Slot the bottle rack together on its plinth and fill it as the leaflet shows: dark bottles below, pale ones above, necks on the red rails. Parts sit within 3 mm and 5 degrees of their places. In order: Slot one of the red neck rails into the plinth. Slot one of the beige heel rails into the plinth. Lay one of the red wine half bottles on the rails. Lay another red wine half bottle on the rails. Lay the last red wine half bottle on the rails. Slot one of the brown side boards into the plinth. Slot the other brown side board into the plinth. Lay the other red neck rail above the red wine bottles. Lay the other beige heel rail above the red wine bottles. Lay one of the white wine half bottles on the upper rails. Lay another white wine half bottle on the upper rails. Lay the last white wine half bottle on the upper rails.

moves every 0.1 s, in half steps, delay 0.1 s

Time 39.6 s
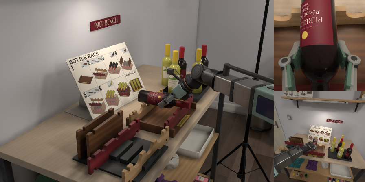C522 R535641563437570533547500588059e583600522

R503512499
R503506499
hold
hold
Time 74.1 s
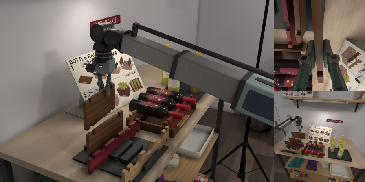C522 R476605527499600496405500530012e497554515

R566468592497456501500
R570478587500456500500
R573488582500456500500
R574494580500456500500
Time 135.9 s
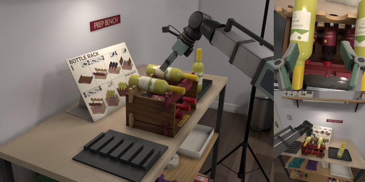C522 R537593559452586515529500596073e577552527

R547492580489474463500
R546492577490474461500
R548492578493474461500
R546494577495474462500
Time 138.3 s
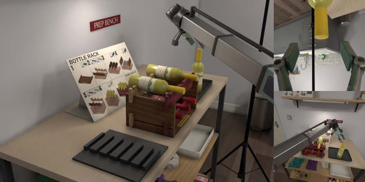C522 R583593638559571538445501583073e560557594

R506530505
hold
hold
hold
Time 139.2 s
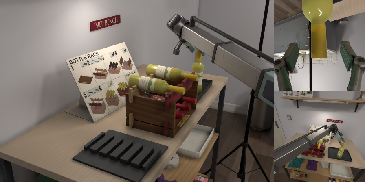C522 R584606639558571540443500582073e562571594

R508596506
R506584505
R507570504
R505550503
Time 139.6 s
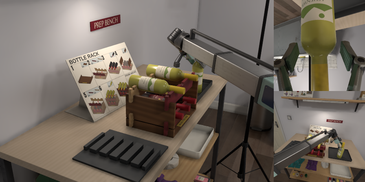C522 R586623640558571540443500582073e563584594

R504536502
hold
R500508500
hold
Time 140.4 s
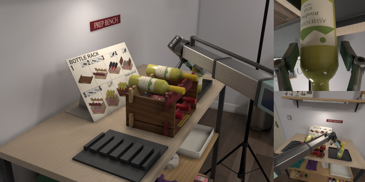C522 R586628640558571540443500582060e563589594

R500500500500500500460
R500500500500500500490
R500500500500500500490
R500500500500500500490
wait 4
R500482500
R500462500
R501430498500502500500
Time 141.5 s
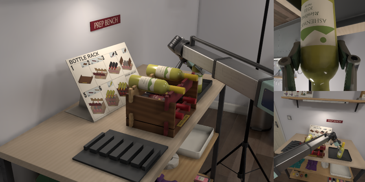C522 R586626640558571540443500582059e563587595

R497408492498504504500
R486398479494510512500
R474402462487516521500
R467420450484522528500
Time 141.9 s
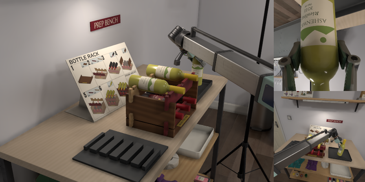C522 R584610637555576534447500585059e563570595

R465438444482526531500
R464450443483526534500
R464456443485526535500
R464460443486526536500
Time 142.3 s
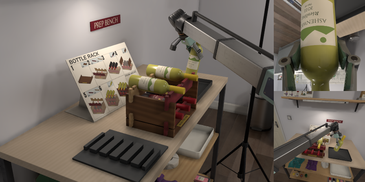C522 R579602629545587520459500591059e564555595

R463462445488528537500
R463462445487528538500
R463462445489528539500
R463462445492526538500
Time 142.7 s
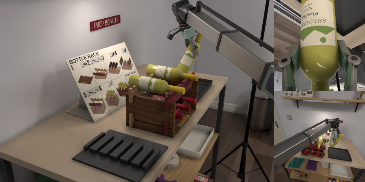C522 R571595618523597506477500597059e568546593

R462464443494526539500
R462464443494526539500
R462464443495526540500
R461466444498526539500
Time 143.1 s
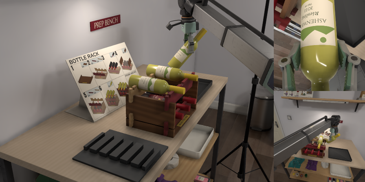C522 R566590610503600501491500600059e574539586

R459466443500526540500
R459470439501526538500
R458476436502526539500
R455486430502526539500
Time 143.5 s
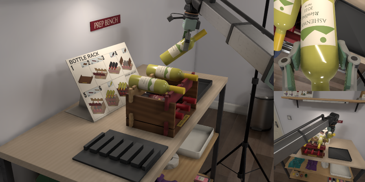C522 R558585600480598502507499600059e579537575

R451494424504526540500
R448504417507528539500
R445512414510528539500
R444522411511526537500
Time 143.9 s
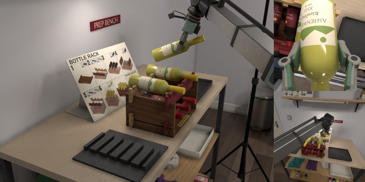C522 R550585587459591511524499597059e582543556

R444528411512526538500
R446538412513526536500
R449546416514524534500
R458556432512518526500
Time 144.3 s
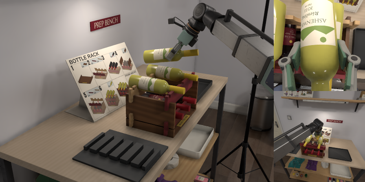C522 R540591571444579525540499592060e582555533

R471560452508514520500
R484558474505508512500
R495546488
R500528496
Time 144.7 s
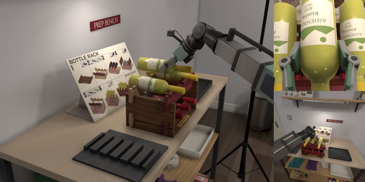C522 R534602563438571533547500588060e582568523

hold
hold
hold
hold
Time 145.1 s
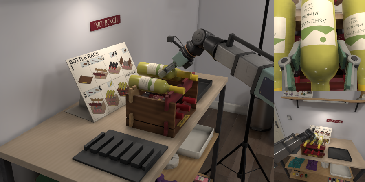C522 R534605563438571533547500588060e582569523

hold
R503496499501500503500
R503494499
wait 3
R504512497
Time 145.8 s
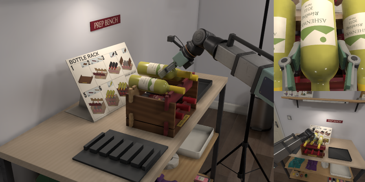C522 R535604563438571533547500588060e582569523

R504528497
R505538498
R503536499
R503530499
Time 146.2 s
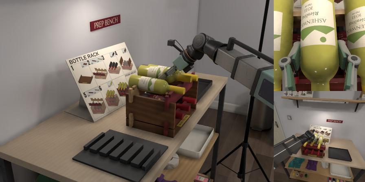C522 R535610563438571533547500588060e583574522

R501522498
R501516498
R501510498
R503506499
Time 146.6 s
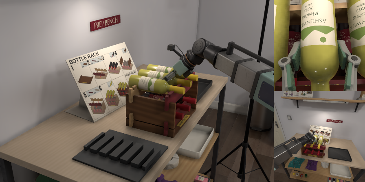C522 R535614563437570534547500588060e583578522

R503504499500498500500
hold
R501504498
hold
R500506500499498497514
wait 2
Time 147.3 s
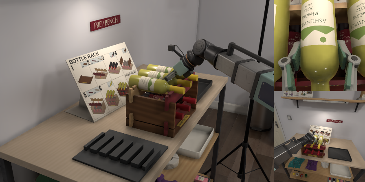C522 R535614563437570533547500588074e583578522

hold
R501500498
hold
hold
R500480500
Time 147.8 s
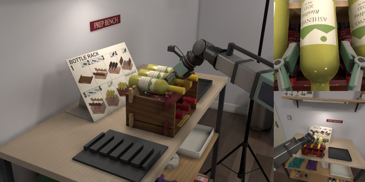C522 R535614563437570533546500589074e583578522

R500456500
R501426498
R505408494497500496500
R520400474493500487500
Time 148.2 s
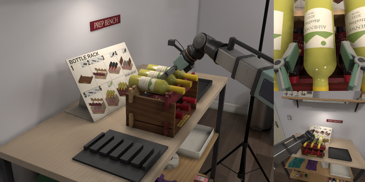C522 R535604562438571533546500589074e583569522

R536402451488500476523
R548418432482500469500
R553434426481500466500
R550452431481500466500
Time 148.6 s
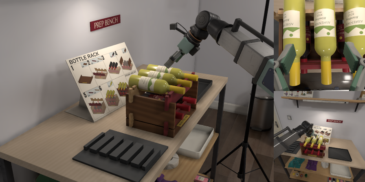C522 R544587551452584525546500589096e583550517

R544464439484500470500
R534474450486500475500
R526480462489500481500
R516488477
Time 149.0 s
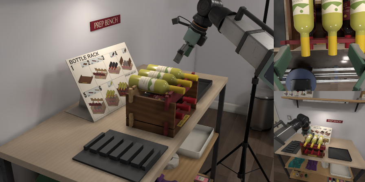C522 R549583543464591519546500589096e582541513

hold
hold
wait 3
R499502502
hold
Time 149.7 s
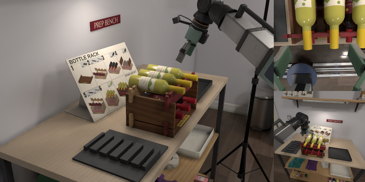C522 R550582542466592518546500589096e582540512

hold
hold
hold
hold
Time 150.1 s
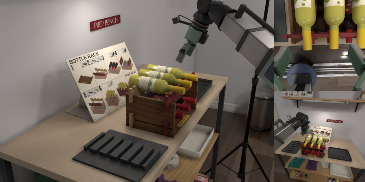C522 R550582542466592518546500589096e582541513

hold
hold
hold
hold
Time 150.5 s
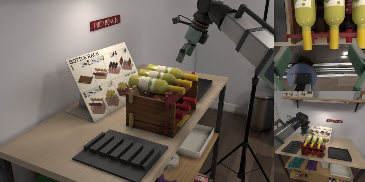C522 R550582542466592518546500589096e582541512

done
